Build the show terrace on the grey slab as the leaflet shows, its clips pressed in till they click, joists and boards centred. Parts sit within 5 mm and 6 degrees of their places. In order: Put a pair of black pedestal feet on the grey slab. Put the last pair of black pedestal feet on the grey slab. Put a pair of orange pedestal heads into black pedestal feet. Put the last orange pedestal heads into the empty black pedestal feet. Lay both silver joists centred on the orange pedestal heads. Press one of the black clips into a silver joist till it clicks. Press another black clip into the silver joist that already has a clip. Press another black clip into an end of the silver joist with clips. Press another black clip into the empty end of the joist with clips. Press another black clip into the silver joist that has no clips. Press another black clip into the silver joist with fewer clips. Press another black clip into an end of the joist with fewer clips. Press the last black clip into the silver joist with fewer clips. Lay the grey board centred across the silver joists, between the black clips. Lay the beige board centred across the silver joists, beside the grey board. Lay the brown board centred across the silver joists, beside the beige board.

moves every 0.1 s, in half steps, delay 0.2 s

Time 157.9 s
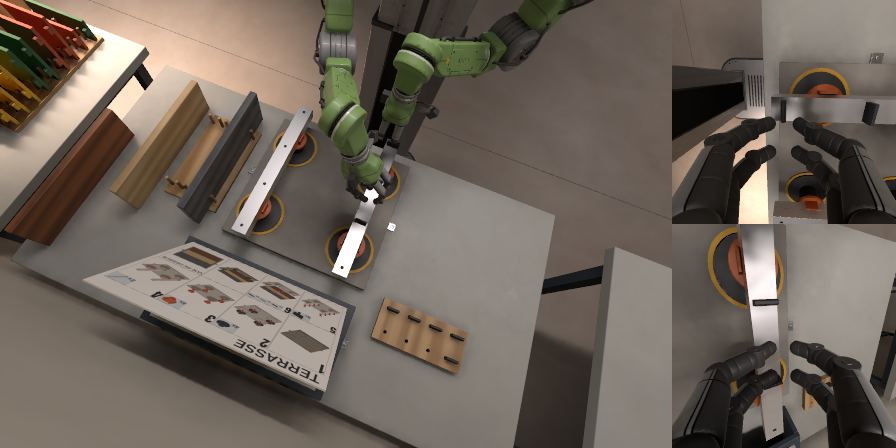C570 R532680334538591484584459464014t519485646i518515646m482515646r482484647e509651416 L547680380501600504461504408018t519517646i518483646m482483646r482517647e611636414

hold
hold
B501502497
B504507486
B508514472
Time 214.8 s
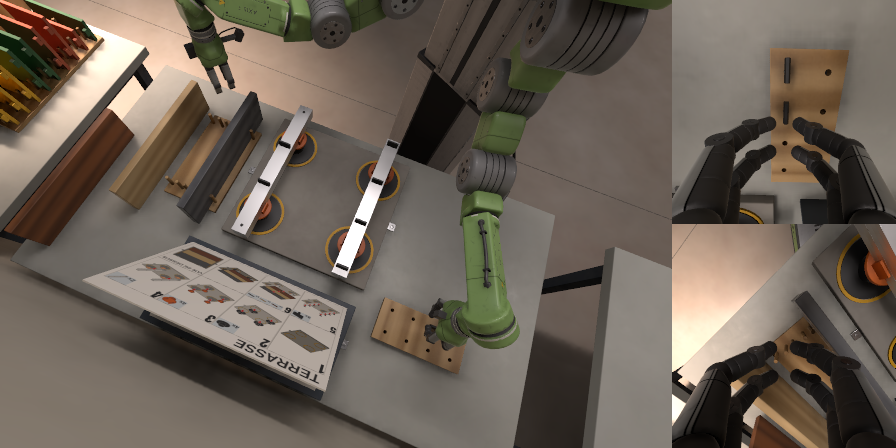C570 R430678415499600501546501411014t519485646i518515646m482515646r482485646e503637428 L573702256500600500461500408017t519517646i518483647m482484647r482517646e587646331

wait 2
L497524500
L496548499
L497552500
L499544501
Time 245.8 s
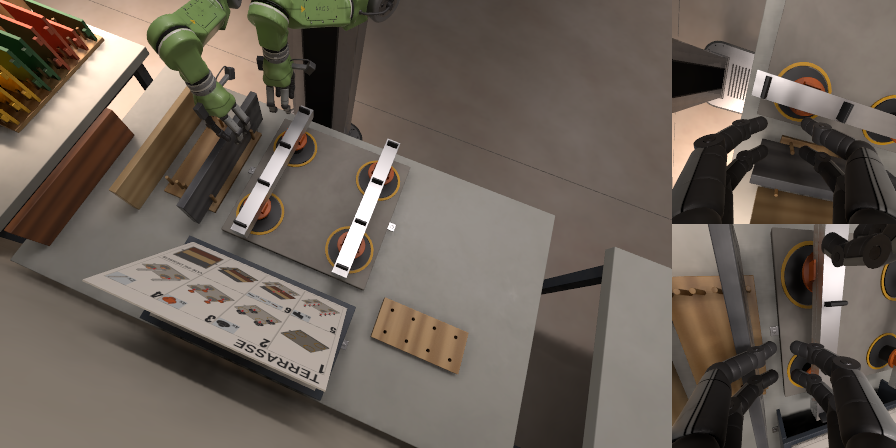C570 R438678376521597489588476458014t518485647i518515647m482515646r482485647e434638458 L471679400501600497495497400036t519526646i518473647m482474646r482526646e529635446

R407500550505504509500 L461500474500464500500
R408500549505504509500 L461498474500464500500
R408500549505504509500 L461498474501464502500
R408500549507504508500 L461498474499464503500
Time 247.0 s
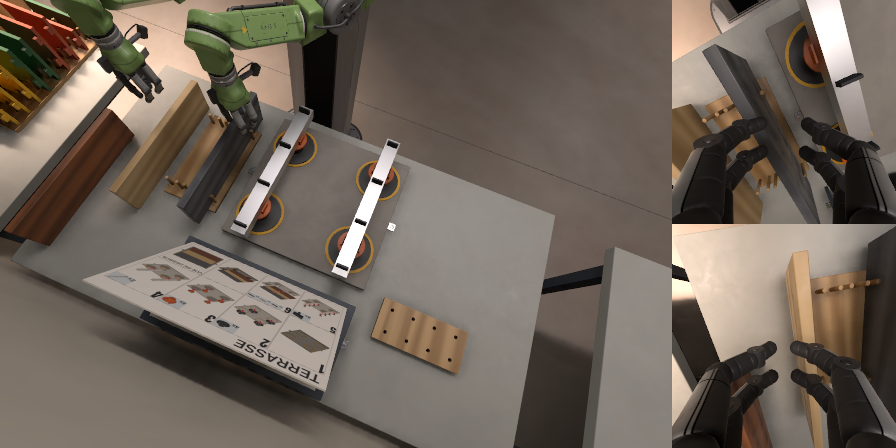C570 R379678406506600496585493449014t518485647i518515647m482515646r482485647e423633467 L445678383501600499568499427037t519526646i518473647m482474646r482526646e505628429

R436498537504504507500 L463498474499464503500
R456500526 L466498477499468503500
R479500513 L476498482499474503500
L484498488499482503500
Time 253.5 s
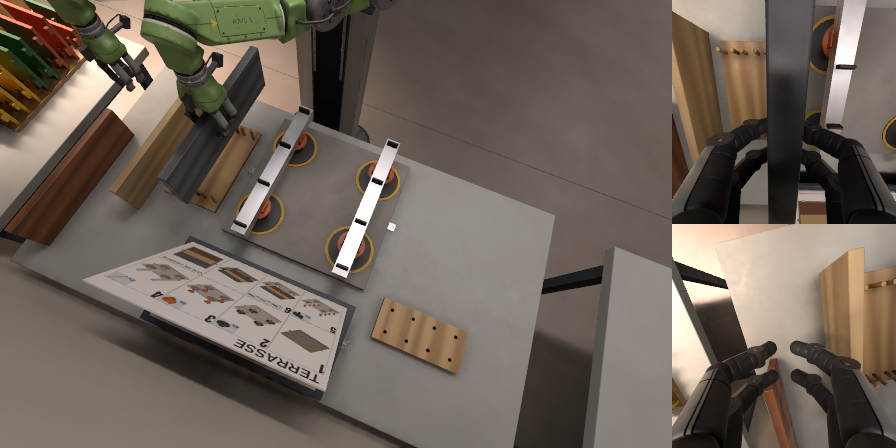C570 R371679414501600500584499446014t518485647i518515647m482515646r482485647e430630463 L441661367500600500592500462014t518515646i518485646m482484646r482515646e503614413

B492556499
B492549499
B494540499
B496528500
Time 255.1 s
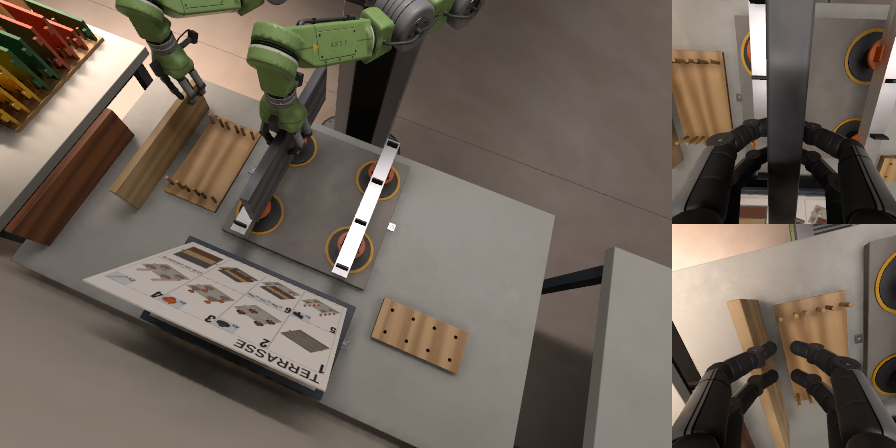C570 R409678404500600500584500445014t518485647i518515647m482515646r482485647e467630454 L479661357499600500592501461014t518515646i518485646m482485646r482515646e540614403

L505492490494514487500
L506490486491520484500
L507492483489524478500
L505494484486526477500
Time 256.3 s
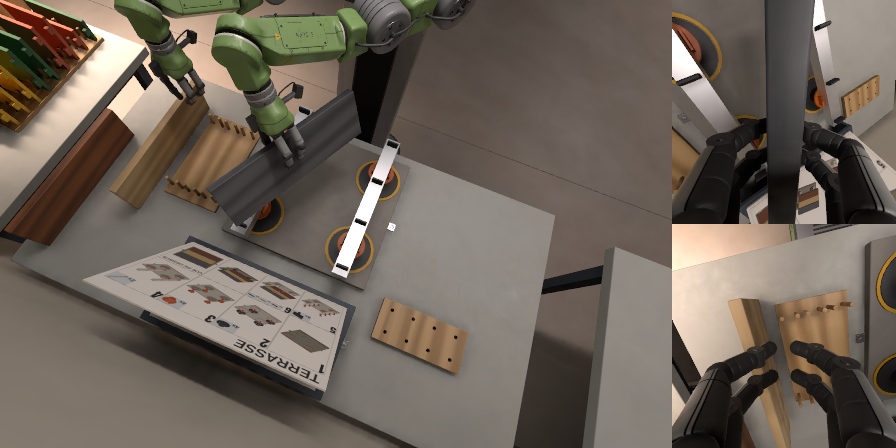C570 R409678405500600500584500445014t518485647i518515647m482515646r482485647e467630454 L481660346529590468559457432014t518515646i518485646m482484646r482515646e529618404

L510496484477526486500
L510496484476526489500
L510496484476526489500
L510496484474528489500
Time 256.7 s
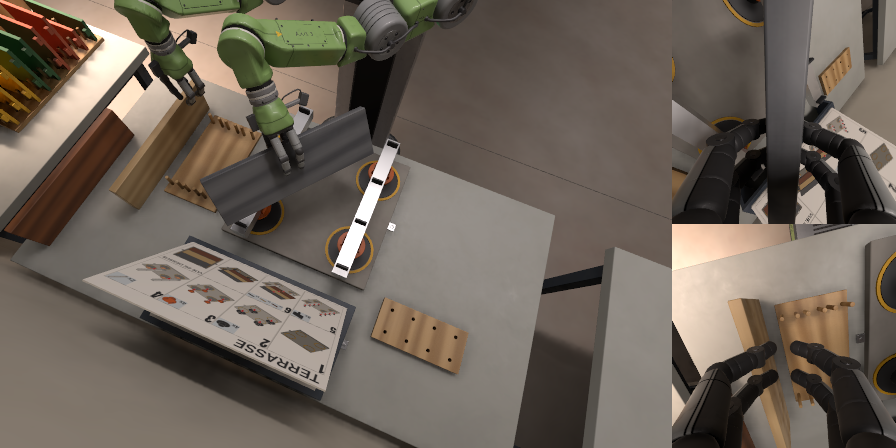C570 R409679405500600500584500445014t518485647i518515647m482515646r482485647e467630454 L482660341529578445537438431014t518515646i518484646m482484646r482515646e533629410

L510498484474528489500t501477488i499537478m499536479r499466480
L510500484474526491500
L509500482473526494500
L511502482472528496500
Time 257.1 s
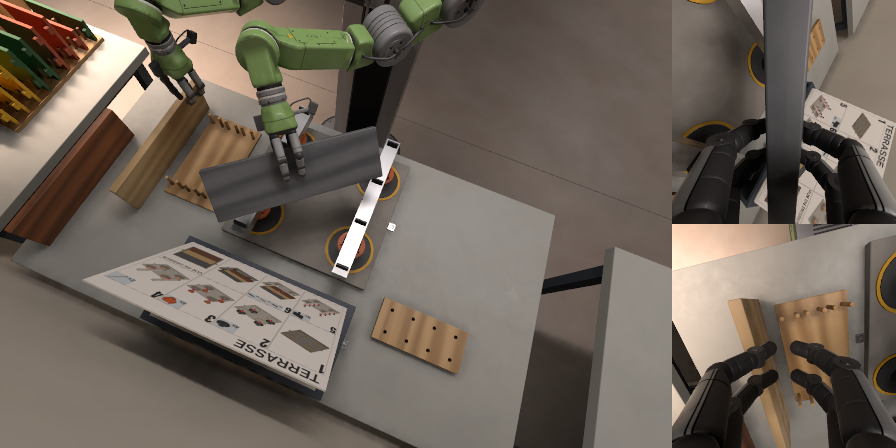C570 R409678405500600500584500445014t518485647i518515647m482515646r482485647e467630454 L483661336523566428520425437014t519515646i518484646m482484646r482515646e538635414

L512504484472528496500
L512504484472526498500
L511506482473526500500
L512510479471526501500
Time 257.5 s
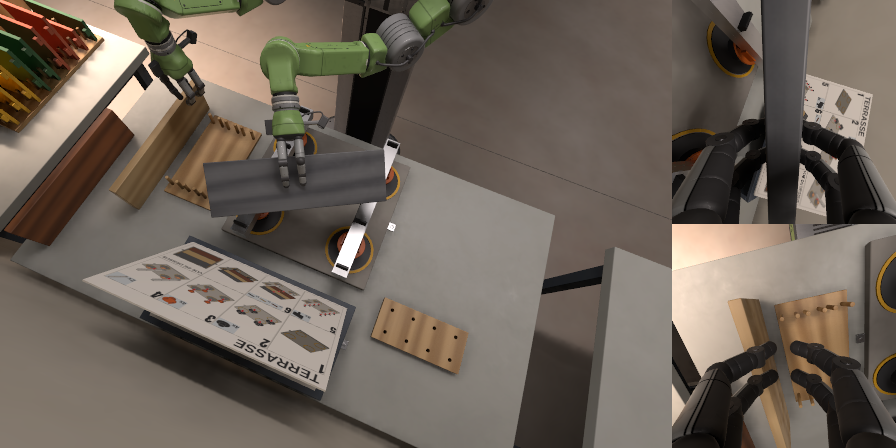C570 R409679405500600500584500445014t518485647i518515647m482515646r482485647e467630454 L484662332509549413505413451014t519515645i518484646m482484646r482515646e548644418

L512512479471528503500
L513516481472528505500
L511520482472526505500
L511528482473526507500
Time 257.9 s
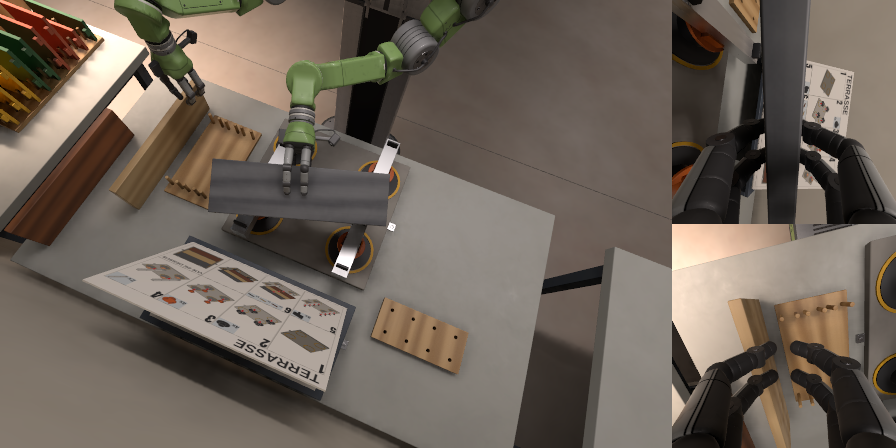C570 R409679405500600500584500445014t518485647i518515647m482515646r482485647e467630454 L486664326491531405498405469014t519515645i518484646m482484646r482515646e560650422

L510538480473526508500
L511560482476524510500
L510576484480522509500
L506570494489514506500
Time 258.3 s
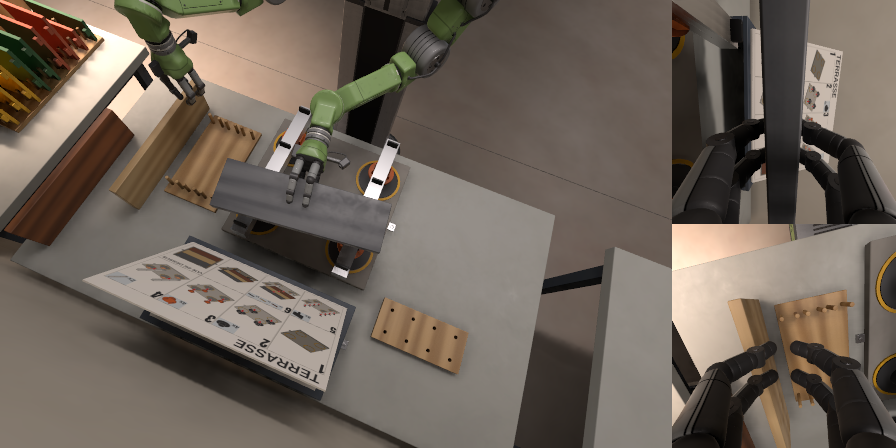C570 R409678405500600500584500445014t518485647i518515647m482515646r482485647e467630454 L487672321469508405498400492014t519514645i518484646m482484646r482515646e569657425

L504550499
L503524501500502500500
hold
L503496501
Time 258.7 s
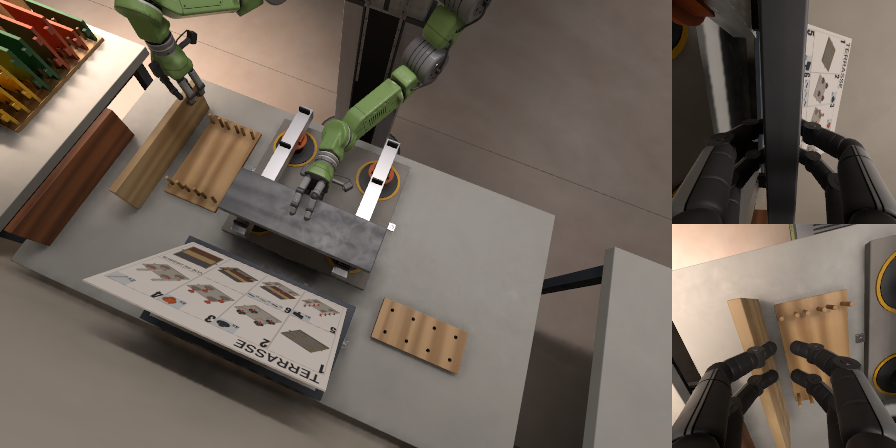C570 R409679404500600500584500445014t518485647i518515647m482515646r482485647e467630454 L487685320461500408501400499014t519514645i518484646m482484646r482515646e568659424

hold
hold
L503496501
hold
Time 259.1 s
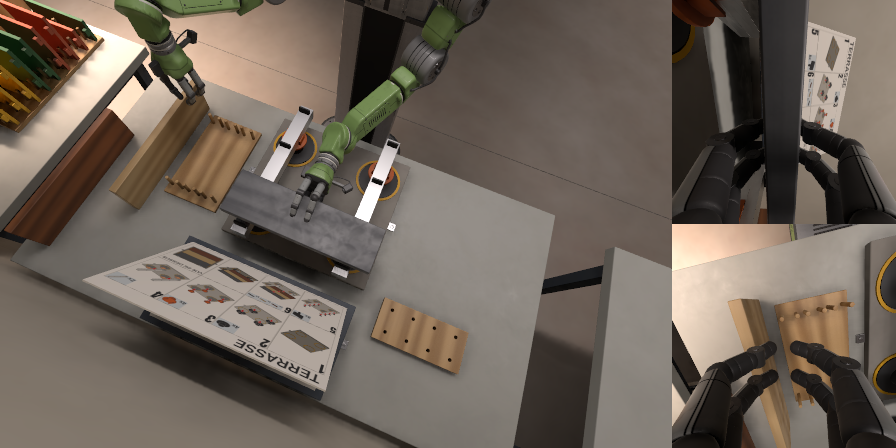C570 R409678405500600500584500445014t518485647i518515647m482515646r482485647e467630454 L487686320461501408500400499014t519514645i518484646m482484646r482515646e568659424

hold
hold
hold
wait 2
L501494504
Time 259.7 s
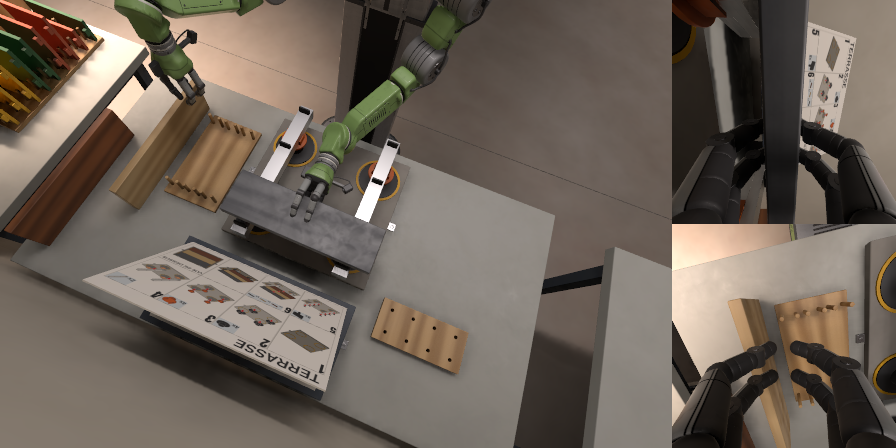C570 R409678405500600500584500445014t518485647i518515647m482515646r482485647e467630454 L487687320461501408500400499014t519514645i518484646m482484646r482515646e568659424

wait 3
L501496502
L499498503498500501500
L497500503496500499500
L494500502
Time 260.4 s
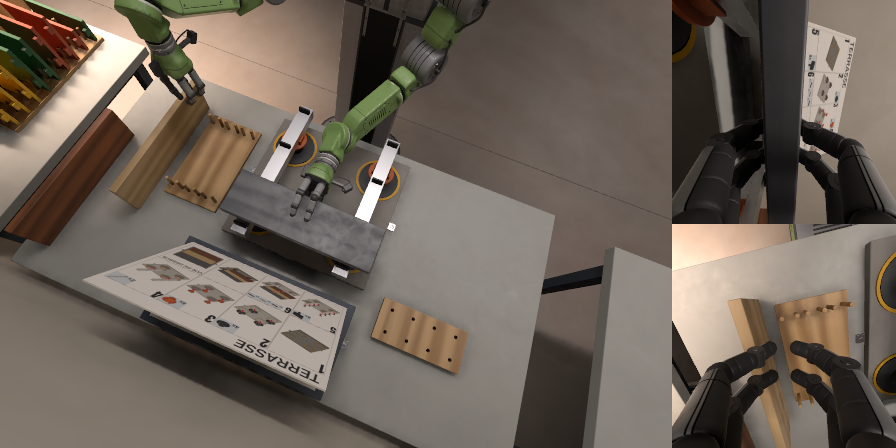C570 R409678405500600500584500445014t518485647i518515647m482515646r482485647e467630454 L487687320461501408500400499014t519514645i518484646m482484646r482515646e568659424

L494500502
L499502503
L503506503t499478489
L503504501
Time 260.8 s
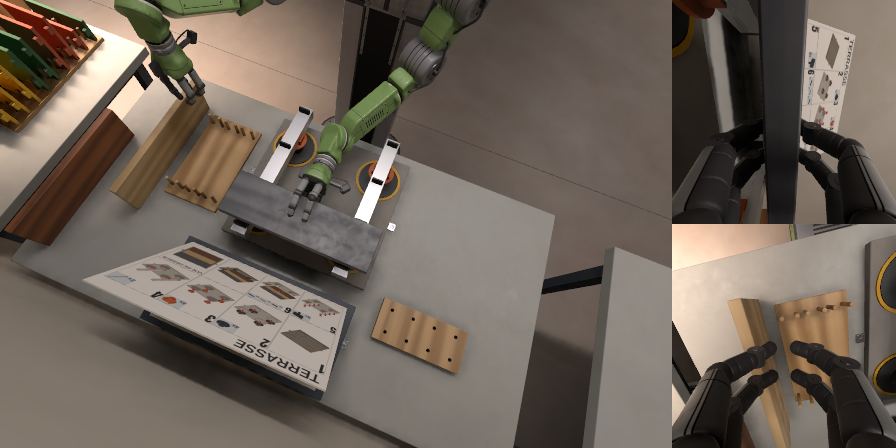C570 R409679404500600500584500445014t518485647i518515647m482515646r482485647e467630454 L486688320461500408500400500014t519514645i518484646m482484646r482515646e566660423

L503504501
L503504501
L503506503
L503506501
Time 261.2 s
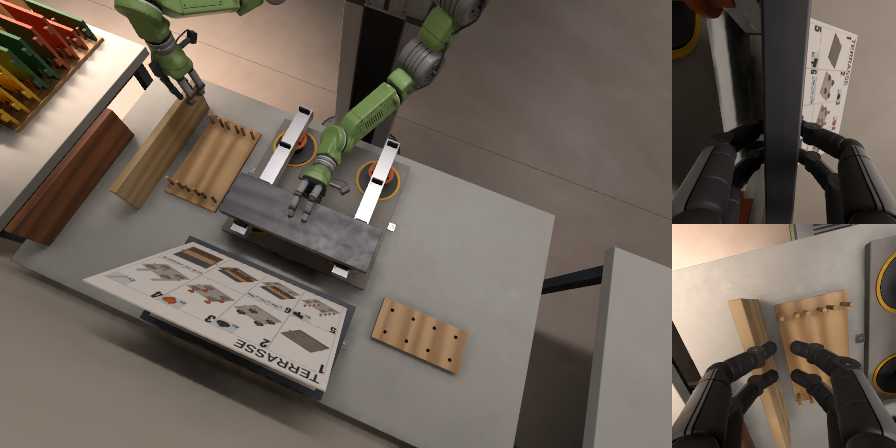C570 R409678405500600500584500445014t518485647i518515647m482515646r482485647e467630454 L486689320461499408500400501014t518515645i518484646m482484646r482514645e566660422

L503504501
L503504501
L501504502498500501500
L501504502
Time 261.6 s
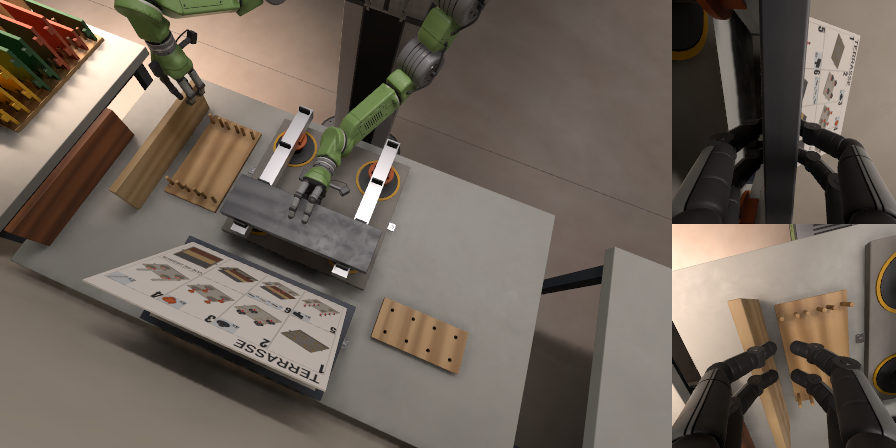C570 R409678405500600500584500445014t518485647i518515647m482515646r482485647e467630454 L486692320461500408500400500014t518514645i518484646m482484646r482514645e565660422

L503504501
hold
hold
hold
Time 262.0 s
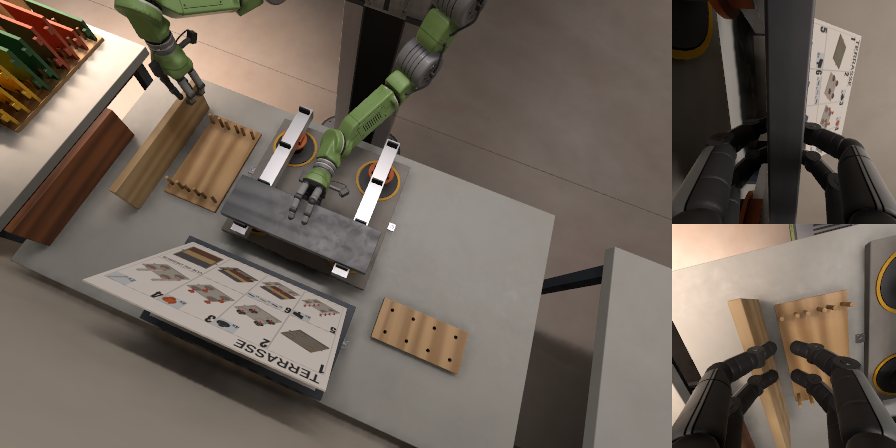C570 R409678405500600500584500445014t518485647i518515647m482515646r482485647e467630454 L486693320461499408500400501014t518515645i518484646m482484646r482515646e564660421

Rt500497500i500503500m500502500r500497500 Lt500483492i500530484m500529485r500473487
R503496501t500492500i500509500m500508500r500492500 Lt500494498i500511496m500510496r500490497
Rt500489500i500511500m500511500r500489500 Lt500501500i500499500m500499500r500501500
Lt500501500
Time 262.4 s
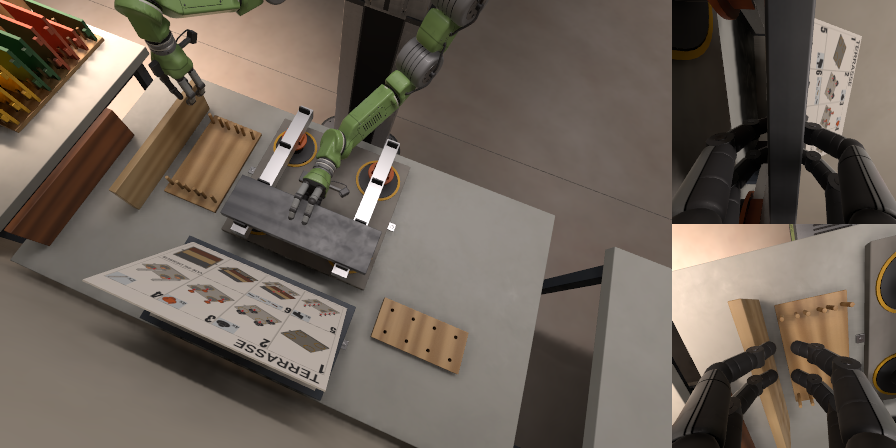C570 R409678405500600500584500445021t518481647i518518647m482518646r482482647e467630454 L486693320461499408500400501015t518516646i518484646m482484646r482515646e564660421

Lt500501499i500499500m500499500r500501499
R499498498 L504498505t500502500i500498500m500498500r500501500
R482500483500496500500 L513500529t500505500i500494500m500494500r500506500
R462504466500492500500 L525502559t500508501i500491500m500492500r500509500
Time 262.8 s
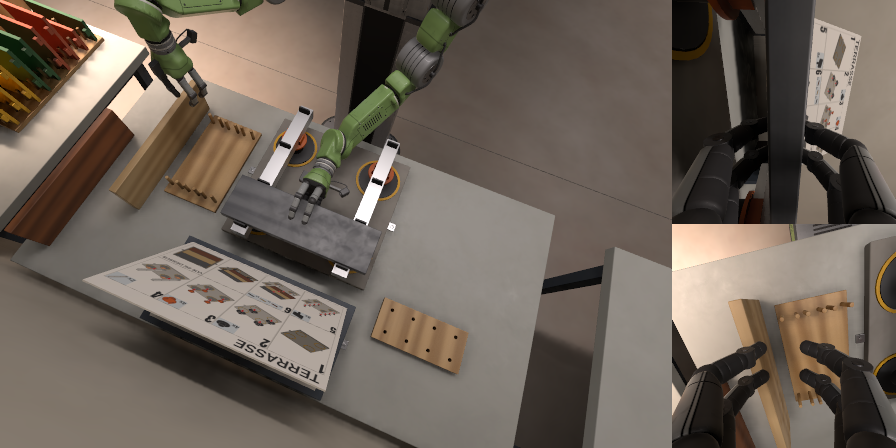C570 R409678405500600500584500445037t518473647i518526647m482526646r482474647e467630454 L486693320461499408500400501020t518518646i518482647m482482646r482518646e564660421

R445506452500488500500 L537500583i500493500
R434506443498486501500 L543490589500498500500r500504500
R430506438499484503500 L545460561506490498500i500499500
R433506441499486503500 L544434526513482496500t500501500
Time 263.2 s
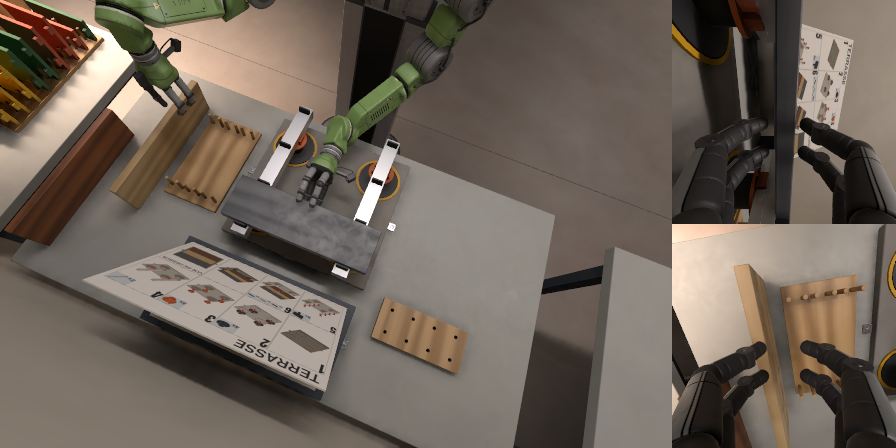C570 R399680396501600500587499451037t518473647i518526647m482526646r482474647e459629447 L492693334461500408500400500035t518525646i518474647m482474646r482526646e573661428

R448502454499490503500 L545438505519476494500
R463500470499492503500 L549458497523472495500
R483500486 L551472494525470494500
R495498497 L551480494526470496500
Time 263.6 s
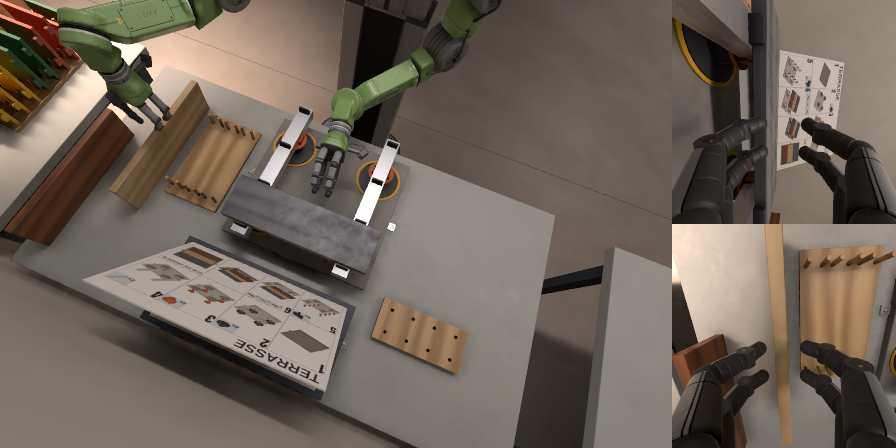C570 R385681384501600501592499460037t518473647i518526647m482526646r482474647e444622434 L503682339477514404497401486037t518526647i518473647m482474646r482526646e584658436

L553484494525470498500
L553488494525470498500
L551492494527470498500
R502500499 L550494493527470500500
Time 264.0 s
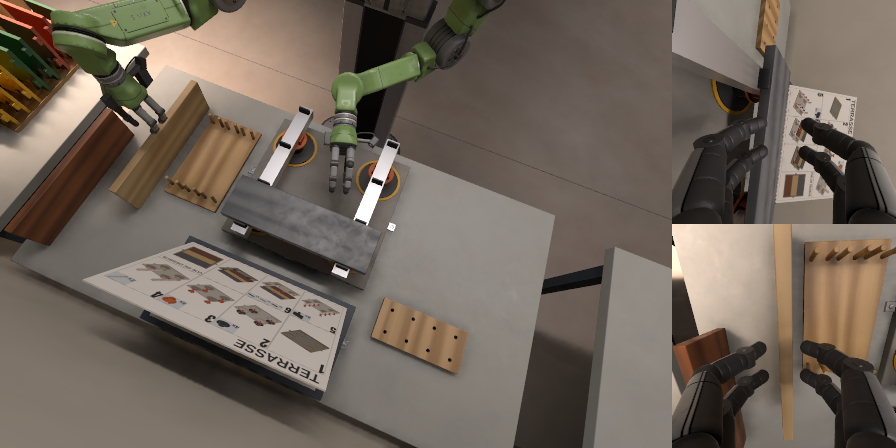C570 R384681384500600500592500460037t518473647i518526647m482526646r482474647e443622434 L514679338498533406500406467037t518526647i518473647m482474646r482526646e583656435

L551494490526470502500
L552496492526470504500
R503496501 L552496492525470507500
L552494492525470507500
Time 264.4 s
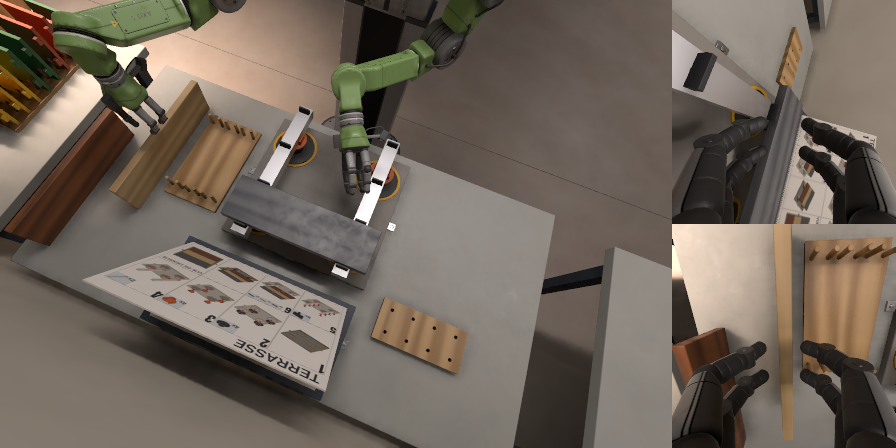C570 R384682383500600500592500460037t518473647i518526647m482526646r482474647e443622433 L525679336517551416510414450037t518526647i518473647m482474646r482526646e579655433

L552496492525470507500
L552496492524470509500
L552496492522470510500
L554496491523470512500
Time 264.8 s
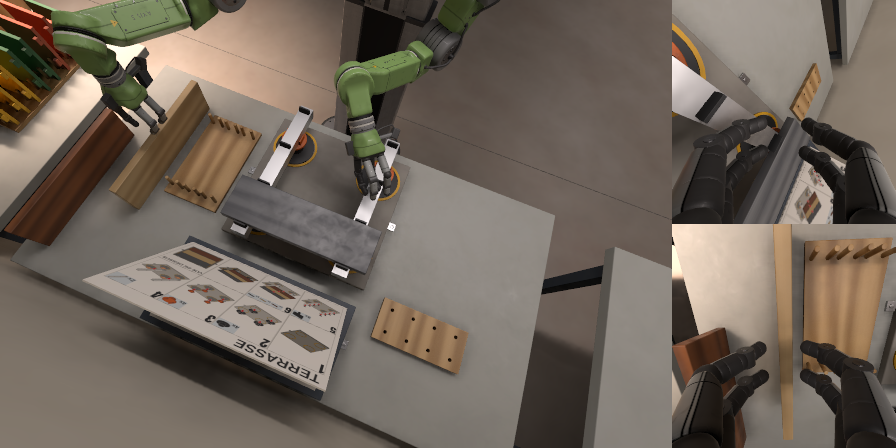C570 R384681383500600500592500460037t518473647i518526647m482526646r482474647e443622433 L535679335529565430525424440037t518526647i518473647m482474646r482526646e575653430

L554498491523472514500
L554496491521472514500
L553496494521470514500
L553496494519470515500
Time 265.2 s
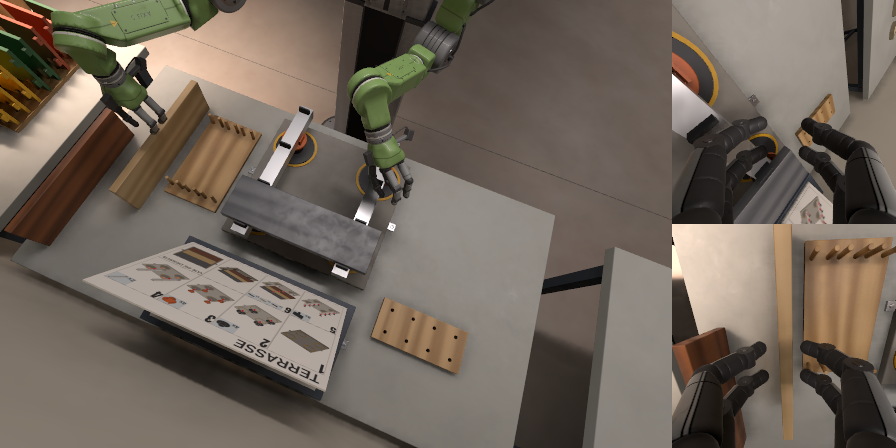C570 R384681383500600500592500460037t518473647i518526647m482526646r482474647e443622433 L547679334535579449545438435037t518526647i518473647m482474646r482526646e572650425

L554498491518472517500
L554498491519472519500
L555498493517472520500
L555498493517472520500
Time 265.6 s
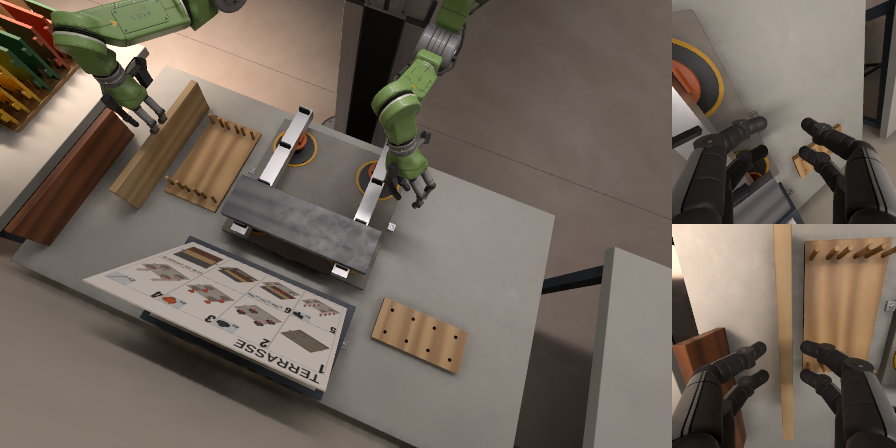C570 R384681383500600500592500460037t518473647i518526647m482526646r482474647e443622434 L559679332532590471568457441037t518526647i518473647m482474646r482526646e571646416

L556498493515472520500
L555498493513472521500
L555498493511472522500
L555498493511472522500
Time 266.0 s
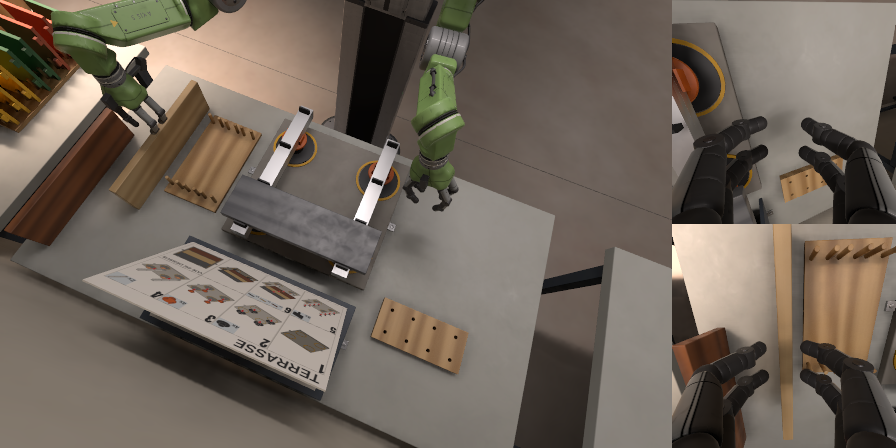C570 R384681383500600500592500460037t518473647i518526647m482526646r482474647e443622434 L571679331521597488585475453037t518526647i518473647m482474646r482526646e574641410

L555498495509472522500e523484474
L551498496507474523500e523490474
L541500497505480517500e521492479
L529500497504486511500e514492485
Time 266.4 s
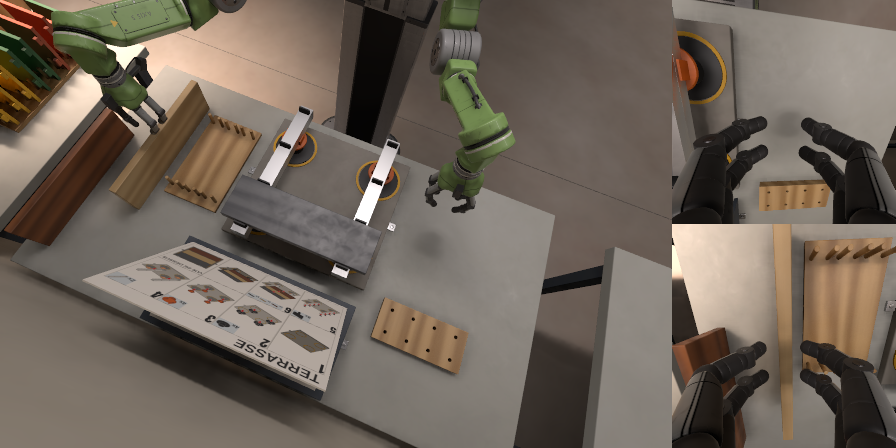C570 R384681383500600500592500460037t518473647i518526647m482526646r482474647e443622434 L581679329506600498595494471037t518526647i518473647m482474646r482526646e579638405

L516500499502492506500e508494491
hold
hold
hold
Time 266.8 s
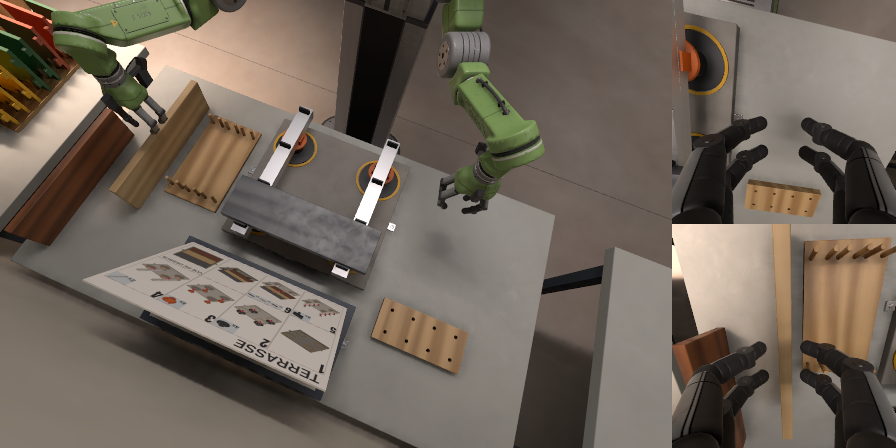C570 R384681383500600500592500460037t518473647i518526647m482526646r482474647e443621434 L585679329500600500597500478037t518526647i518473647m482474646r482526646e581636403

hold
hold
R501498504 L501502502
hold
hold
